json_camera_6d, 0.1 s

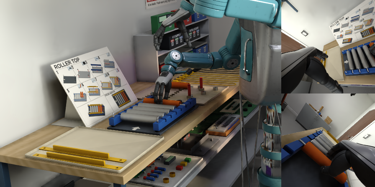R 93 36 2034, -9 100 1, -49 -3 -87, 28, tips 15 25 124, 21 68 125, 4 68 126. L 121 -178 1726, 8 96 26, 100 -7 -2, 96, tips 15 12 123, 21 -106 124, 4 -106 125. Base. Camera 623, -8 -96 -26
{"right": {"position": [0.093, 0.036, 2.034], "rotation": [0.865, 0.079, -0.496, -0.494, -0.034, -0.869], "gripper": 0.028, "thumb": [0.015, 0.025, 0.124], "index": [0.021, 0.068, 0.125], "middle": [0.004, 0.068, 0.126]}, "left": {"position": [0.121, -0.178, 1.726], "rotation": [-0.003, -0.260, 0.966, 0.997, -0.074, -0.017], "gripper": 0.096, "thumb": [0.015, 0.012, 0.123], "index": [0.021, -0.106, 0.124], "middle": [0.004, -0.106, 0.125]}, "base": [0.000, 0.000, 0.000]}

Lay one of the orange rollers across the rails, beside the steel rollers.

{"right": {"position": [0.094, 0.042, 2.036], "rotation": [0.865, 0.080, -0.496, -0.495, -0.034, -0.868], "gripper": 0.013, "thumb": [0.018, 0.051, 0.116], "index": [0.020, 0.052, 0.120], "middle": [0.005, 0.059, 0.122]}, "left": {"position": [0.121, -0.178, 1.726], "rotation": [-0.003, -0.259, 0.966, 0.997, -0.074, -0.016], "gripper": 0.096, "thumb": [0.015, 0.012, 0.123], "index": [0.021, -0.106, 0.124], "middle": [0.004, -0.106, 0.125]}, "base": [0.000, 0.000, 0.000]}
